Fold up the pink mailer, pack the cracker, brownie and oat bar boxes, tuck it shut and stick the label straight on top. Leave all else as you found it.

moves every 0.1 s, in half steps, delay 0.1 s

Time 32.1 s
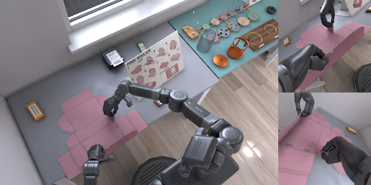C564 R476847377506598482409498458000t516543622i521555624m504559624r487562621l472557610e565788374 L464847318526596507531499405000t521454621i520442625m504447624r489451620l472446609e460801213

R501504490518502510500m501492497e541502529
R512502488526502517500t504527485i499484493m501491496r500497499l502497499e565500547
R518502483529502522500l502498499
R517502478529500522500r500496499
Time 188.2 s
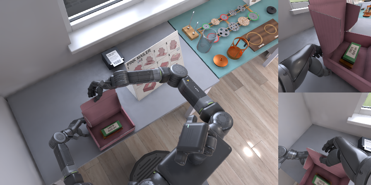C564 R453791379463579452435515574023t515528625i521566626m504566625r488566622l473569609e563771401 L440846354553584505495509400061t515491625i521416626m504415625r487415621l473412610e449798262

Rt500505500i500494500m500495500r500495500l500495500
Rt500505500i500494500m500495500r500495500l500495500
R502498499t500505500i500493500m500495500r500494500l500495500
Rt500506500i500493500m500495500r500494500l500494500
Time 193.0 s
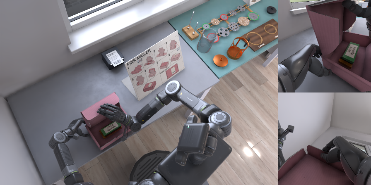C564 R462804364407491536500403476000t516541624i521554627m506551624r487547622l473549610e566798393 L440846354553584505495509400061t515491625i521416625m504415625r487415621l473412610e449798262

R501502502497500499500t499523490i499481492m499493496r501497499
R502504504489500494500t499506498i500495498m500498499r500499500
R503506503482500488500t500499500i501501500m500501500r500501500l500501500
R503508503479502485500t500499500m500501500r500501499l500502500
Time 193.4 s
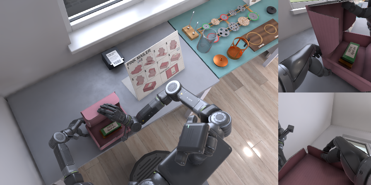C564 R462804365407496536497402481000t516540624i519554626m506552624r487548623l473549610e566799393 L440846354553584505495509400061t515491625i521416625m504415625r487415621l473412610e449798263

R503514501481500486500r500499499l500501500
R504520500482500488500t500499500i500500499r501499499l500501500
R504522500482500488500t500497500i500503500m501502500r501501499l500504500
R503522501481500486500t500491499i500511499m500510499r501508499l499513500
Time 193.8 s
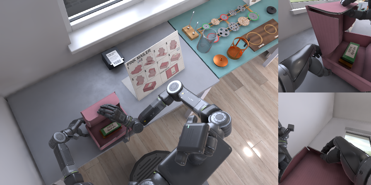C564 R462808365407509535488401493002t516537625i521555626m506554625r487553624l473551610e569800394 L440846354553584505495509400061t515491625i521416625m504415625r487415621l473412610e449798262

R503520503482500488500t499491499i500509499m499511499r501510498
R502516504488500492500t499495500i500505499m498510500r501508498l500510499e500502500
R500496504491500495500m498506500r502504497l500506499e498490505 Li500502499
R494452507491496493500i500497500m498503501r501500497l501506499
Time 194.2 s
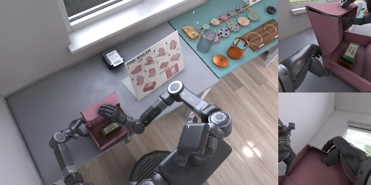C564 R462811365408518534482402502023t515529624i521566626m506568625r487569622l473565609e570801394 L440846354553584505495508400061t515491625i521416625m504415625r487415621l473412610e449798263

R489418511485494491500t500498500i500499499m498502500r501501497l500505500
R493422509477496486500m499498500r500499500l500502500e504452526
R500448504470500480500m500496500r499499502l499499501e501460519
R503462501467500477500i500501500r499498502 Li500501501
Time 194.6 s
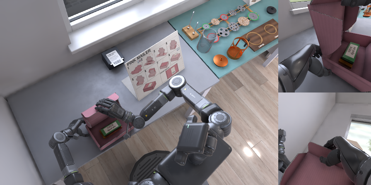C564 R460799366409530529473405514024t515528624i521565625m504569625r488568620l473570609e571794398 L440846355554584505495508400060t515491625i521417625m504415625r487415621l473412610e449798262

R504472498467500477500t500497500i500503500m500500501r499501501l500501500
R506478498467500477500i500503501m500502500l500502500 Li500501501
R505484496470500480500t500498500e497476508
R506492498482500488500
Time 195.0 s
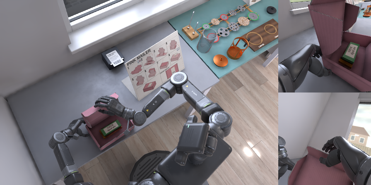C564 R461795366416550519458416535027t515525624i521568625m504568625r487569622l472570609e571789401 L440846354553584505495509400060t515491625i521417626m504415625r487415621l473412610e449798262

hold
Li501500500
R502496499500500500500
hold
hold
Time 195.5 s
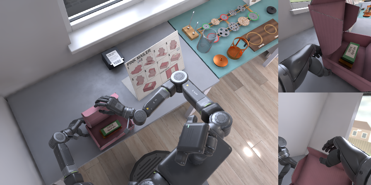C564 R461794365418554516455420539028t515525624i521568626m504569625r487569622l472571609e571786401 L440846354553584505495509400060t515491625i522416626m504415625r487415621l473412610e449798262

Li499500500
R504498500
R504498498498502496500
R506496489494510485500 Li500499500
R507492480489516474500t500498500i500502500m500502500r500502500l500502500
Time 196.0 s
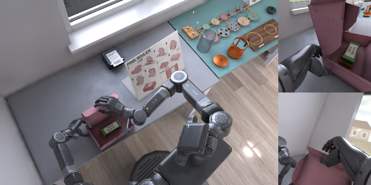C564 R461794365419556517454421541028t515525624i521568626m504569625r487569622l472571609e570786401 L440846354553584505495509400061t515491625i521416626m504415625r487415621l473412610e449798262

R503490477487518469500
R499488481487520469500e445468477
R494486485487520469500e443466472
R491484489487520469500t500498500i500502500m500502500r500502500l500502500e444468469
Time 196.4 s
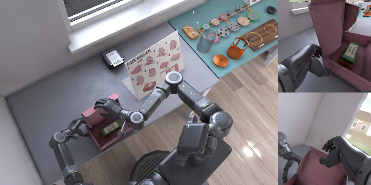C564 R462794361435573521445436554032t515524624i521570626m504571625r487571622l472573609e561782398 L440846354554584505495509400061t515491625i521415626m504415625r487415621l473412610e449798262

R487482490484520467500e444468464
R484480493483518468500t500497500i500503500m500503500r500503500l500503500
R477470501478510472500t500497500i500503500m500503500r500503500l500503500
R473466509470504480500t500497500i500503500r500503500l500503500
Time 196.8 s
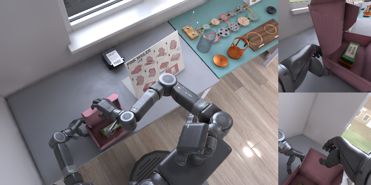C564 R459791359456588518440456567037t515521624i521573626m504573625r487573622l472575609e551775391 L440846354553584505495509400061t515491625i521415626m504415625r487415621l473412610e449798262

R467464516465500482500t500496500i500504500m500504500r500504500l500504500e482466488
R460470519465500482500m500502500e483448490
R454486525465500484500t500495500i500504500m500504500r500504500l500504500e483442490
R451502529465500484500t500497500e484448487
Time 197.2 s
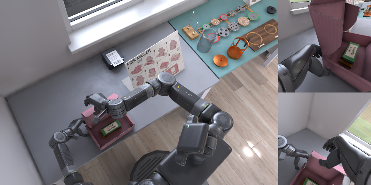C564 R452785362469595497436482575044t515517624i521577626m504577625r487577622l473579609e546768388 L440846355553584505495509400061t515491625i521415626m504415625r487415621l473412610e449798262

R454512530465500484500t500496500i500504500m500504500r500504500l500504500e482456482
R459520527465502484500e479464476
R473536518465502484500e482478477
R485542511468502485500e485492480
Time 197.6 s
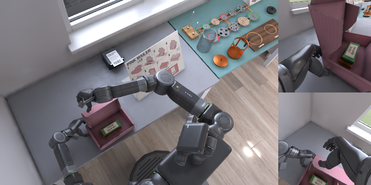C564 R442789366481594473436509576053t515513624i521581626m504581625r487582622l473584609e543759384 L440846354553584505495509400061t515491625i521415626m504415625r487415621l473412610e449798262

R495528504e493502488
R506512498e499502498
R518508480502500504500e510494513
R528516467505500507500e517490521
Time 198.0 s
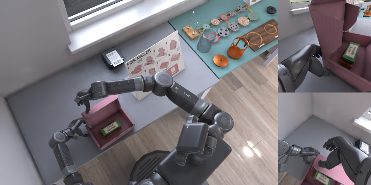C564 R441794366486592462437521575053t515513624i521581626m504581625r487582622l473584609e541758382 L440846355553584505495509400061t515491625i521415626m504415625r487415621l473412610e449798262

R533518458510500509500e520494522
R535516453513500512500t500499500
R536524451515500511500
R537524452516498513500e509520511
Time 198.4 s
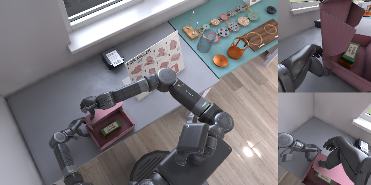C564 R448798357480593469436511576053t515513624i521581626m504581625r487582622l473584609e545757387 L440846354554584505495508400061t515491625i521415626m504415625r487415621l473412610e449798262

R535532453514498514500
R534538456514500514500
R531546459514500514500
R525550466515498511500
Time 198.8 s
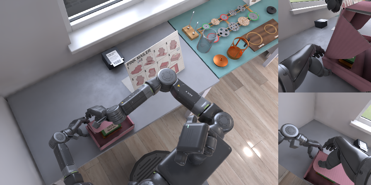C564 R454805349471593479436497576053t515513624i521581626m504581625r487582622l473584609e547761389 L440846354553584505495509400061t515491625i521415626m504415625r487415621l473412610e449798262

R518556475515498511500
R512556487516500513500t500501500r500498500l500498500e496546491
R508556492516500513500t500509500i500496500m500498500r500494500l500495500e501562491
R508552494519500514500l500494500e502570488
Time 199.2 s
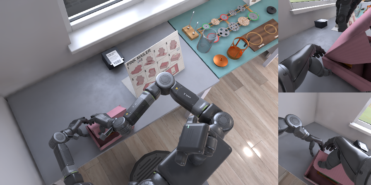C564 R457815344463592488436484575055t516511624i521581626m504581625r487581622l473583610e546767388 L440846354553584505495509400061t515491625i521415626m504415625r487415621l473412610e449798262

R511552491524500516500e499574483
R513544488525500518500t499499500i500500499m500499500r500502500l500501500e501564482 Li500502500
R506528493516500513500t498500500l500503500e501540487
Rt497501500i500501500r501503500 Li501505500
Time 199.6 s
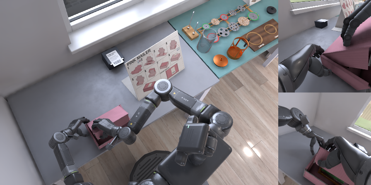C564 R458824342453588500438467571050t517513624i521578625m504579625r487578622l473579610e547781385 L440846355553584505496509400062t515491625i520412625m504415625r487415621l473412610e449798263

R500504506t497503500r501501500
Rt497505500 Li501506500
hold
R503508501510504503500t496506500e495518489 Li501506500
R506516493519508509500t496507499e494542474 Li501507500
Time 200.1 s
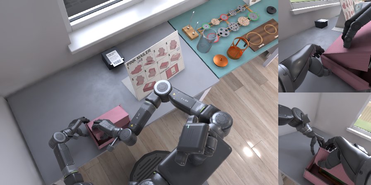C564 R458825342452588501438465570052t517511625i521579626m504579625r488580622l473581609e547782385 L440846355553584505496509400062t515491625i521413625m504415625r487415621l473412610e449798263

R510526487525508514500e494558466
R511528489526508515500t496507499e498558464 Li501507500
R510530492526506515500t497506500e503558466 Li501508500
R508530492526504515500t497504500i500502500m500501500r500501500l500502500e509556468
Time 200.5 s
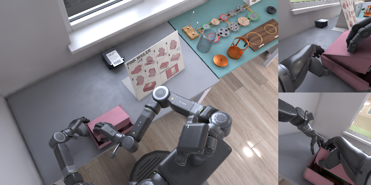C564 R460828339446583514444451567050t515514624i521579626m504579625r488579622l473581609e546792379 L440846355553584505496509400062t515491625i521414625m504415625r487415621l473412610e449798263

R514524497516502507500t498503500r500502500e515548479
R518512501503504492500i500501500r500501500e519540488 Li500509499
R519502503495506483500t498499500i500503500m500503500r500503500l500503500e518534491 Li500508499
R518500501492506480500t499501500i500501500m500501500r499500500l500501500e514534486
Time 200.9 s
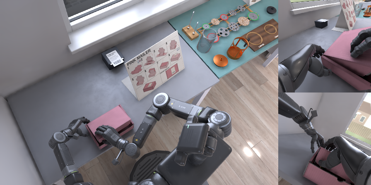C564 R462832337443579523447443563050t514515624i521580626m504581625r488581622l473583609e549801375 L440846355553584505496509400060t515491625i521417625m504415625r487415621l473412610e449798263

R518504497492506482500t499496500i500505500m500505500r499504500l500504500e511530485 Li500504500
R517506493491504484500t500499500i500501500m500501500r499501500l500501500e508524484 Li500502500
R515516489490500487500t500495500i500505500m500505500r500505500l500504500e511520489
R514526488487496490500t501495500i500504500 Li500498501
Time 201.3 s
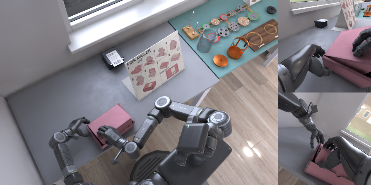C564 R465833336454586520443454568059t513511624i521584626m504587625r487586622l473587610e551807372 L440846354553584505495509400058t515491625i521421625m504415625r487415621l473412610e449798263

R514538488491494495500r500503499e519528494 Li500495501
R511544491495494498500t501498500i500501500l500501500e528538489
R507536495m500498500e523532488 Li500497500
R504516498500498500500i500499500m500496500r500498500e512516493
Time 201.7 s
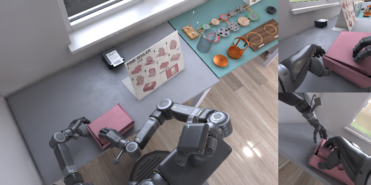C564 R468840334457589513439460568068t514507624i521588626m504592625r487590621l473590609e555813371 L440846354554584505495508400060t515491625i521417626m504415625r487415621l473412610e449798263

R506490493m500495500r500498501e499502498
R512468487m500494500e492494497
R517448484m500497500e489490500
R524440490m500499500e489486505
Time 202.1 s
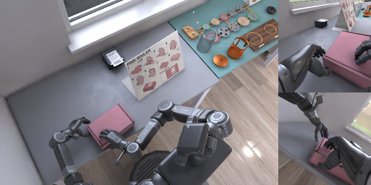C564 R469840332457589513438460567066t514506624i521587626m504587625r487588622l473590609e556814370 L440846354554584505495509400061t515491625i521416626m504415625r487415621l473412610e449798263

R520454496m500501500
R510478498
R504494498
hold
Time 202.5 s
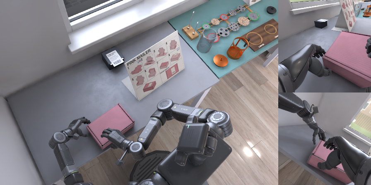C564 R472831331457589513438460568066t514506624i521587626m504587625r487588622l473590609e555812371 L440846354553584505495509400061t515491625i521416626m504415625r487415621l473412610e449798263

hold
R530488520498494494500t501503500i500497500m500497500r500497500l500497500 L481480495
R559480543495488489500t501508500m500498500r500494500l500495500 L461458490t500498500i500502500m500503500r500503500l500501500
R575476556492484486500t500501500i500499500m500498500r500499500l499500500e562486576 L460432482t500492500i500508500m500509500r500509500l500507500
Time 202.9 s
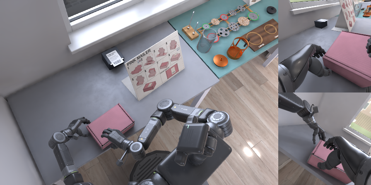C564 R473831332458590512436461567065t515507624i521587626m504587625r487587622l473589609e556812372 L438845354554584504495508400061t515491625i521416626m504415625r487415621l473412610e449798263

R574480554491484484500t500504500i500495500m500495500r500495500l499501499e563480574 L476416473t500489500i500511500m500512500r500512500l500510500
R572482555493484483500t500503500l499502498 L481404465t500489500i500512500m500512500r500512500l500510499
R570486555496482484500m500495500r500495500l500498499 L484402461t500491500i500506500m500506500r500505500l500509499
R569490558497478486500t500504500i500495500m500495500r500496500l500495499 L485402463t500497500i500504500m500504500r500503500l500503500
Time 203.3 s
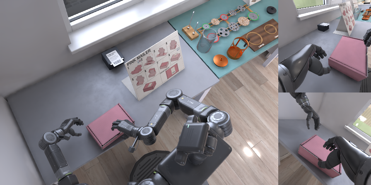C564 R488827343467594503426472561055t515512625i521581626m504582625r487582622l473585611e569809387 L432830349553585505495509400040t515481625i521427626m504427626r487427621l473423609e446791259

R568492561497472488500t500504500i500495500m500495500r500495500l500498499e602460569 L486410467t500497500l500503500
R565492564498468490500t500504500i500495500m500495500r500495500l500497500e612448567 L492440480t500495499i500505499m500503499
R564492567498468490500t500504500i500495500m500495500r500495500l499496500e617442558 Lt500498500i500501500m501500500
R562494567498468490500t500504500i500495500m500496500r500496500l499495500
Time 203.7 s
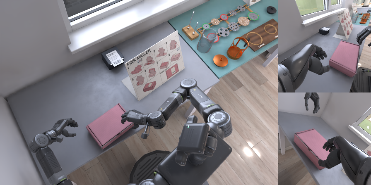C564 R502826355475597497414480546044t515517625i521576626m504576625r487576622l473581609e590802401 L428813343553585505495509400030t515476625i521431626m504431625r487430621l473428609e444784254

R557494565498470490500t500504500l500496500 Lm500499500
R538494545498480494500t500505499i500497499m500498499l500497500
Rt501514497i500492498m500495499
Rt500501500i500501500m500499500
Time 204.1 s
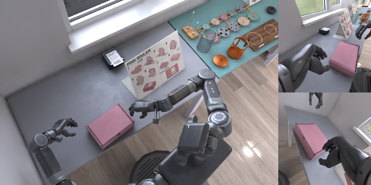C564 R513825367483598491405486529035t515521624i521571625m504572625r487572622l473575609e610791408 L429813343553584505495509400029t515475625i521431626m504431625r487430621l473428609e444784254

Ri500503501m500501501
hold
hold
hold
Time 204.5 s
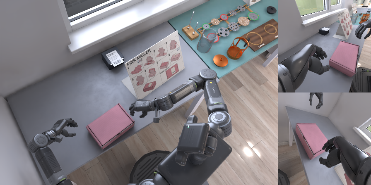C564 R513825367483598491405486528033t515523624i521571626m504571626r487572622l472574609e611791408 L428813343553584505495509400029t515476625i521431626m504431625r487430621l473428609e444784254

R504502500 L504494500
hold
L503496501
hold
hold
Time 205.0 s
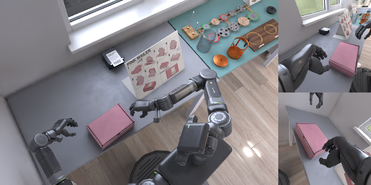C564 R513825368483598491405486528033t515523624i521571626m504571626r487572622l472574609e611791408 L429813343553584505495509400029t515476625i521431626m504431625r487430621l473428609e444784254

hold
B501501497
B503503490
B506507479
B510511468
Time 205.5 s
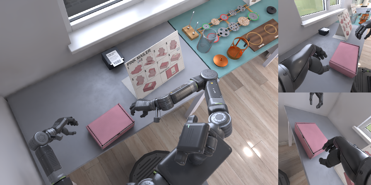C564 R514825369482598491406486530033t515523624i521571626m504571626r487572622l472574609e612791407 L429813345553584504493509401029t515476625i521431626m504431625r487430621l473428609e443784256

B514514458
B517517449
B519520440
B521522432
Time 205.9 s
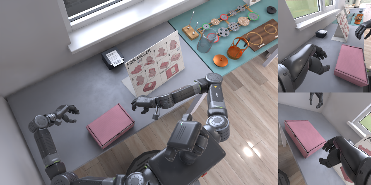C564 R515825376481598494411486542033t515523624i521571626m504571626r487572622l472574609e617791402 L428813364553584496480509402029t515476625i521431626m504431625r487430621l473428609e432784271

B523523428
B525524423
B526525421
B526525421
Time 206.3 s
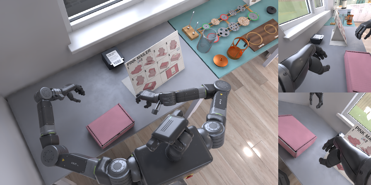C564 R521825386481598498422486561033t515523624i521571626m504571626r487572622l472574609e626791390 L433813395551584485459509409029t515476625i521431626m504431625r487430621l473428609e417784302

B526525421
B525524424
B523523427
B521521434
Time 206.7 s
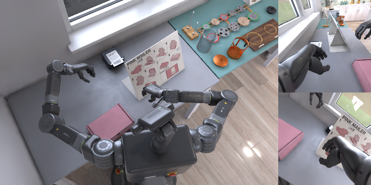C564 R529825397481598503439486578033t515523624i521571626m504571626r487572622l472574609e633791375 L446813425546584473439509421029t515476625i521431626m504431625r487430621l473428609e408784340

B519519441
B517517448
B513514457
B510511468
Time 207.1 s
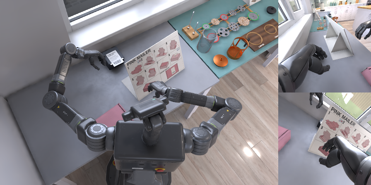C564 R537825403481598506453486587033t515523624i521571626m504571626r487572622l472574609e635791363 L460813445541584465426508433029t515476625i521431626m504431625r487430621l473428609e408784369

B507507478
B503504489
hold
hold
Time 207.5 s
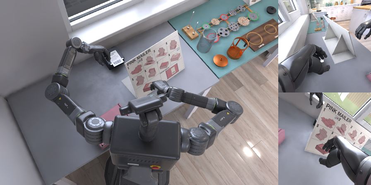C564 R539825404482598507458486589033t515523624i521571626m504571626r487572622l472574609e635791358 L465813451539584463423508437029t515476625i521431626m504431625r487430621l473428609e409784380

hold
hold
hold
hold
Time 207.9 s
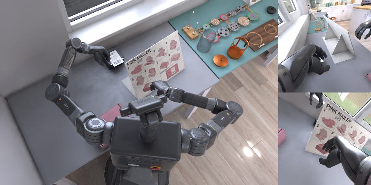C564 R539825404482598507458486589033t515523624i521571626m504571626r487572622l472574609e635791358 L465813450539584463423509437029t515476625i521431626m504431625r487430621l473428609e409784380

hold
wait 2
L504500501502498501500
L509504505506496500500
L514508509511496500500
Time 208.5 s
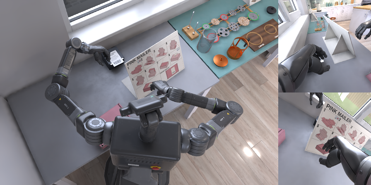C564 R539825404482598507458486589033t515523624i521571626m504571626r487572622l472574609e635791358 L465813451539585464423509437029t515476625i521431626m504431625r487430621l473428609e409784380

L516512514513494498500e496502494
L519516517518492498500e494502494
L522516521520490497500e493504491
L526518522525488496500e491508488
